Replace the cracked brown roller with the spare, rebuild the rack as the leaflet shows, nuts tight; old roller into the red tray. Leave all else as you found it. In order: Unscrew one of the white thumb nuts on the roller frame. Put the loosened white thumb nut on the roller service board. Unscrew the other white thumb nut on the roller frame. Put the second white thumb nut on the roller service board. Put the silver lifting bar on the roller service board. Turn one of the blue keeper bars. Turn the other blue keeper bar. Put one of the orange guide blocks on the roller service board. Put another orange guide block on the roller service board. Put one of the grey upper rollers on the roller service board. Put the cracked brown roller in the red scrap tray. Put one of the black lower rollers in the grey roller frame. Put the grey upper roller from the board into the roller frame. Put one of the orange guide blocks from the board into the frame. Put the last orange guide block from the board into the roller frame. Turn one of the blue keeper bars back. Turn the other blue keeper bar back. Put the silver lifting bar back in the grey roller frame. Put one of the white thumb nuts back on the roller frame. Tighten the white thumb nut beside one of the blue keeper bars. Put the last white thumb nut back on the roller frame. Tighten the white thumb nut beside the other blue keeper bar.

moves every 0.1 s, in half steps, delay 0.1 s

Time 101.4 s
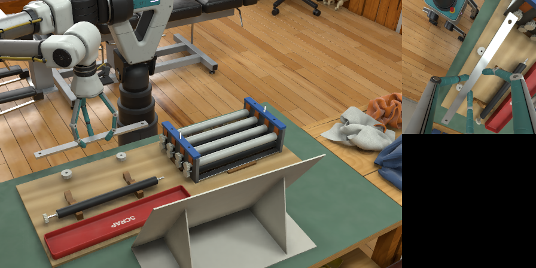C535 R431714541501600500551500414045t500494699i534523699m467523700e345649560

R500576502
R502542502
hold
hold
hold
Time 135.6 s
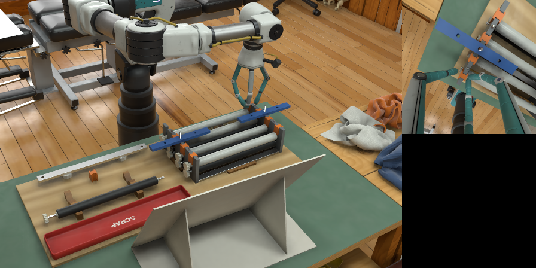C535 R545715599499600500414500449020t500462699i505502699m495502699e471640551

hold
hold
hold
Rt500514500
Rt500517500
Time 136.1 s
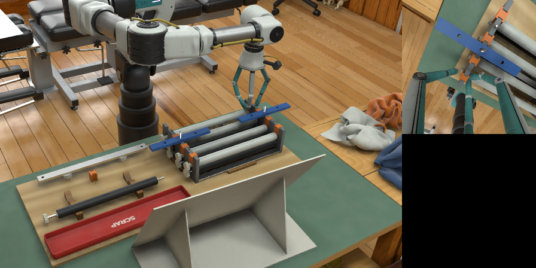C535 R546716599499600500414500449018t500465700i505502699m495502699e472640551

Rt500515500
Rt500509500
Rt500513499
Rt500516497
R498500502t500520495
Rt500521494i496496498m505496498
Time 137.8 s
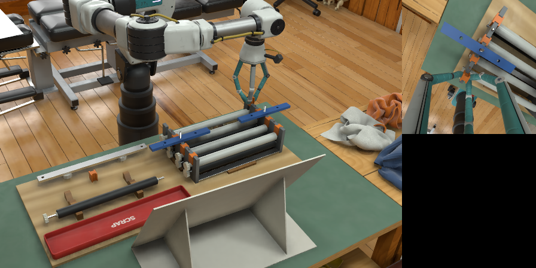C535 R546708599500600500414500449009t500477699i505502698m496502698e471635551

R462424477t500504500i498499500m502499500
R431440459t500507501i496499500m503499500
R406464441t500510500i494498499m504498499
R388484429t500513499i492496498m507495498
R383492424t500514497i491492496m509492496
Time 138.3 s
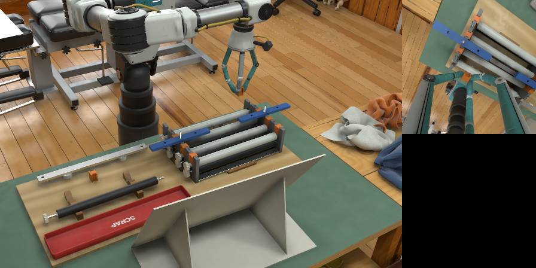C535 R531697590500600500414500449011t500479701i504505699m495505699e455630543

R381496425t500514495i490489494m511489494
R383498426
R383498426
R385498426e358512474
R385498426e358510484
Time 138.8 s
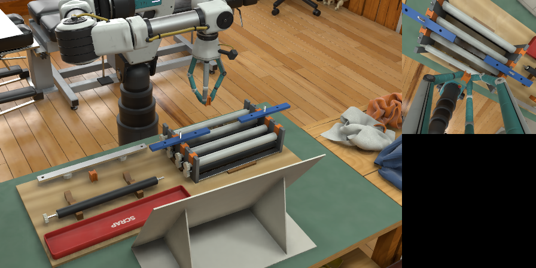C535 R505697573500600500414500449009t500479701i504504699m495504699e426632534

R385498428e356510493
R385496428
R385496426
R383498426
R385498426
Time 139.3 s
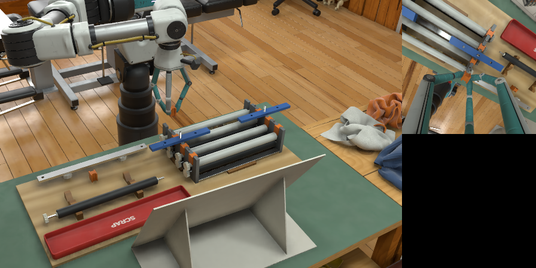C535 R482697558500600500414500449009t500479701i504504699m495504699e401634533

R383498426
R385498426
R385502426e376520551
R389512429e386520555
R399540437e400526554
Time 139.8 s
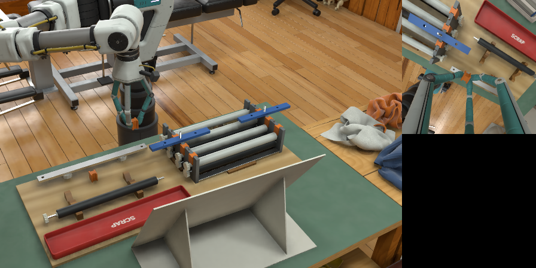C535 R457697541500600500414500449009t500479701i504504699m495504699e372640541

R415570447e420532548
R444604465
R469618481
R489608496
R498584502
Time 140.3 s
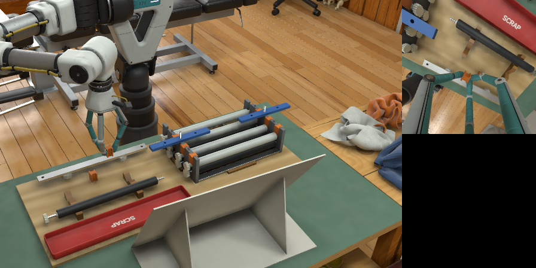C535 R442718531499600500414500449009t500479701i504504699m495504699e356648550

R502548502
hold
R502502502
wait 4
R502496502
hold
hold
R505508503
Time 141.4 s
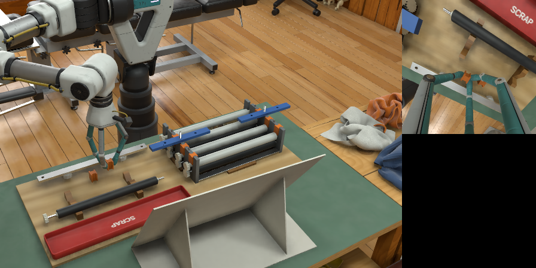C535 R442725531500600500414500449009t500479701i504504699m495504699e356649550

R506520501500498500500
R506528501
R503526503
R501516504
hold
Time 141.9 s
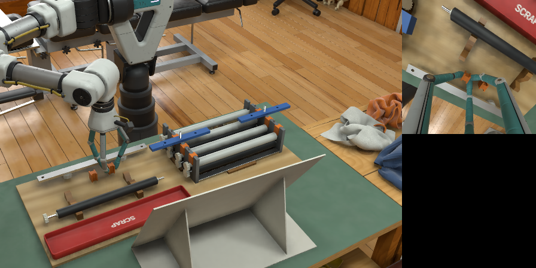C535 R443729531499600500414500448009t500479701i504504699m495504699e357651550

hold
hold
Rt500484500i509505500m491505500
Rt500483499i513507499m487507499
Rt500483499i513508499m487508499
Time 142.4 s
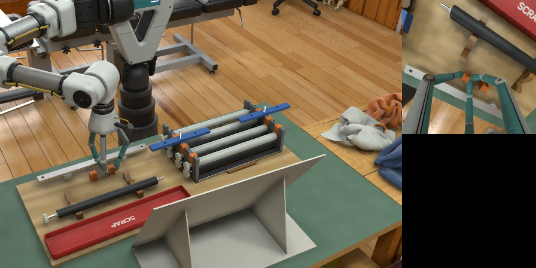C535 R443730531500600500414500448017t500472700i507505698m493505698e357651550

Rt500488499i505503501m495503501
Rt500497500i499499501m501499501
Rt500502500i497497501m504497501
Rt500505500
Ri499498501
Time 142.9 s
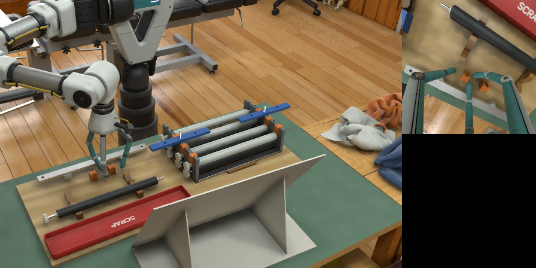C535 R443730531500600500414500448038t500459700i515509699m485509699e357651550

hold
hold
hold
R502474502
R502450502
R502418502e493476505
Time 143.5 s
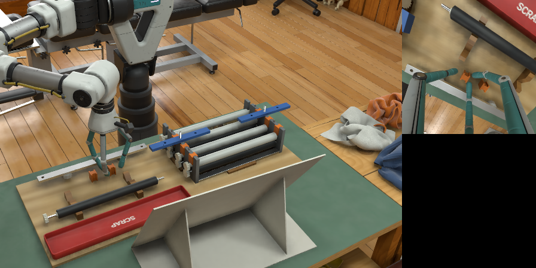C535 R443728531500600500414500448033t500462699i514508700m487508699e357651550

R503398505e498472502
R510380510e505464497
R522376519500496500500
R549394537500476500500
R574424555500452500500
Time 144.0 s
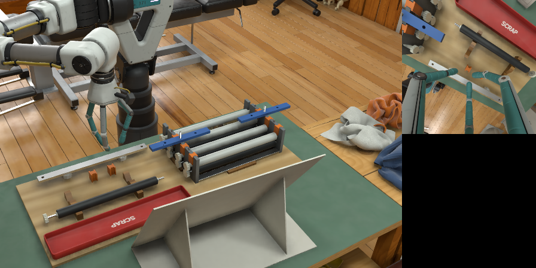C535 R446703534500600500416500445033t500462699i514508700m487508699e360643548

R599458571500432502500
R610480577500426502500e601482448
R615492582500426500500e615484451
R615496584502426500500e616484457
R615498584502428500500
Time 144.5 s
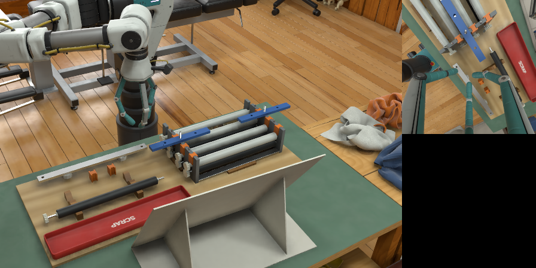C535 R469698550500600500455499410033t500462699i514508700m487508699e383638537

R615498584500428500500
R617500585500428498500
R617498585500428498500
R615498584500426498500e636492497
R613500584500424498500
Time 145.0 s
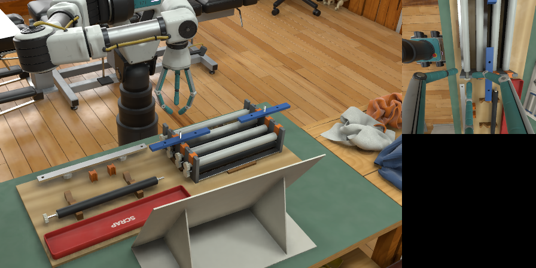C535 R492698565499600500503500400033t500462699i514508700m487508699e408637532

R606506578500424500500
R595518570500430500500
R574536555500452498500
R553548540500476498500
R528538522
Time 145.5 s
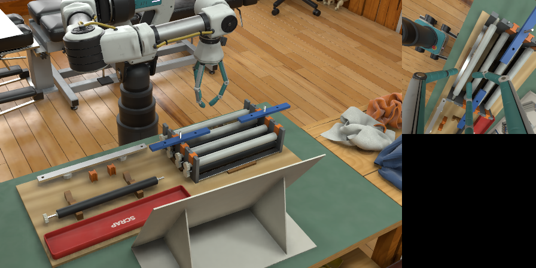C535 R514704581499600500551500414033t500462699i514508700m487508699e439638535

R512520511
hold
hold
hold
Rt500509500i513508500m488506501
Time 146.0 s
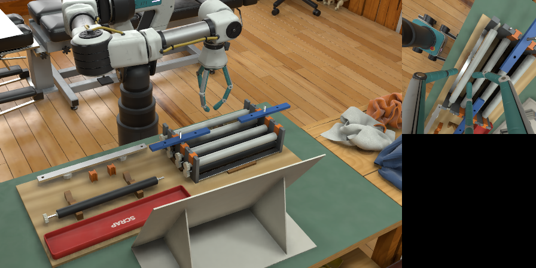C535 R515706582500600500551500414033t500462699i514508700m487508699e440640535

Ri518511501m480511502
Ri518511501m480511502
Rt500502500i519511500m481511500
Ri516509499m484509499
hold
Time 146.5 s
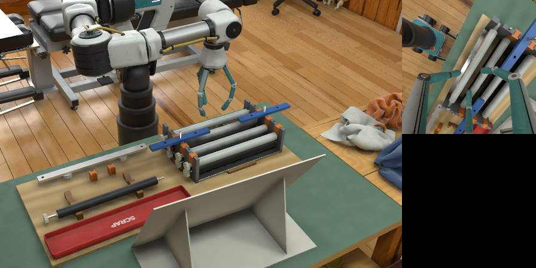C535 R515706582500600500551500414070t500471700i541524700m459524700e440640535

hold
hold
hold
R501518506
R498540508
R498558508
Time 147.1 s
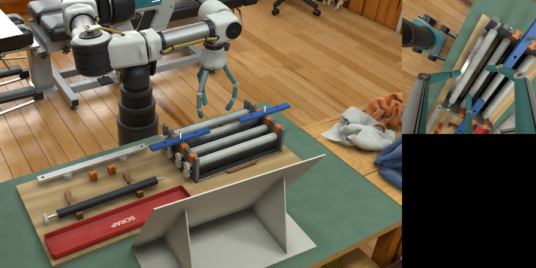C535 R515708582500600500551500414077t500471700i546526700m454527700e440640535

R499562504
R499558504
R499552504
R499532504
R502514502
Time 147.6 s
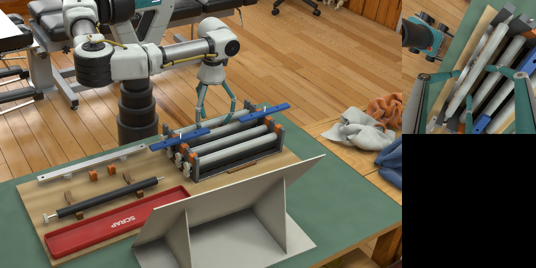C535 R515721583500600500551500414077t500471700i546526700m454527700e440648535

hold
hold
Rt500513500i489494500m510494500
Rt500516500i487493500m514492500
Rt500516500
Rt500516498i492495499m509494499
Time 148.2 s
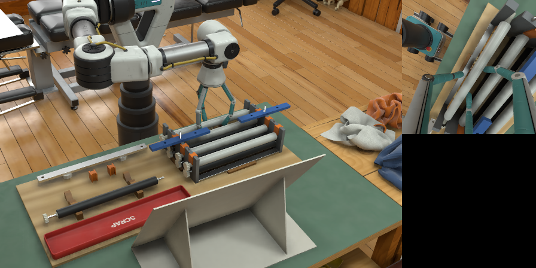C535 R515722582500600500551500414054t500485700i536522700m463522700e440648535

R499498504t500512498i491493499m510492498
Rt500519495i490490498m512490497
Rt500522493i489488498m513487496
Rt500524491i489485497m514485496
Rt500527488i488483496m514482495
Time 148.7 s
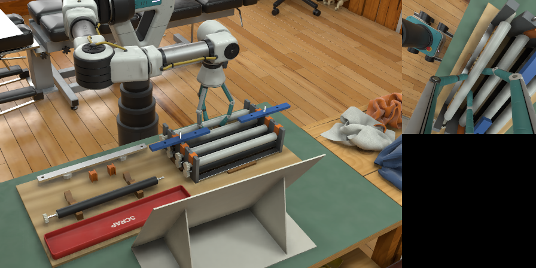C535 R515722583500600500551500414046t500491701i534522700m467522700e440649535

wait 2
R502478502500500500500
R502456502
R502428502
R500410502e494450501
R495396497e489442502
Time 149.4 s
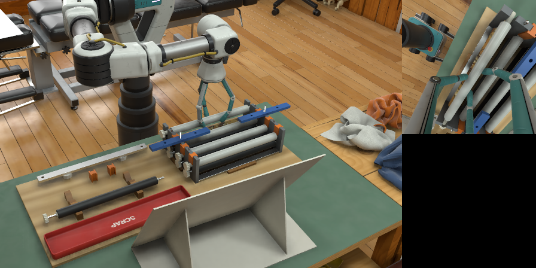C535 R515716583500600500551500414045t500492700i533522700m467522699e440646535

R488392491e480442500
R463408472e450456493
R438432448
R416462427
R405482418
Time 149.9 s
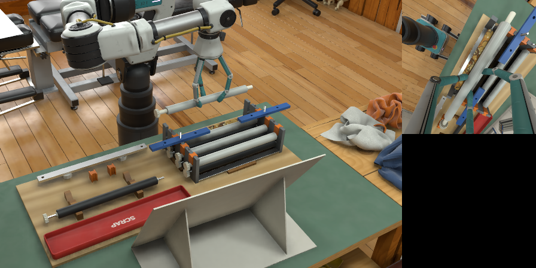C535 R508695576500600500551500414045t500492700i533522700m467522699e428635533

R402494415
R402498415
R400496415
R402496415e370512513
R402498415e375512520
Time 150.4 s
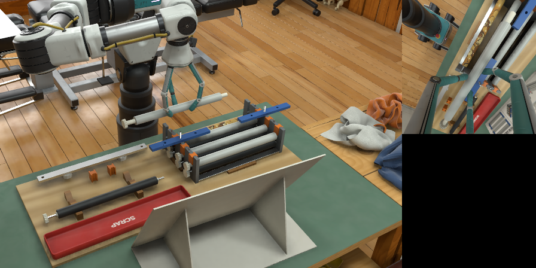C535 R488694559501600500551500414045t500492700i533522700m467522699e405638532

R401498417e382512526
R401498417e387514531
R402496415
R402496415
R402496415
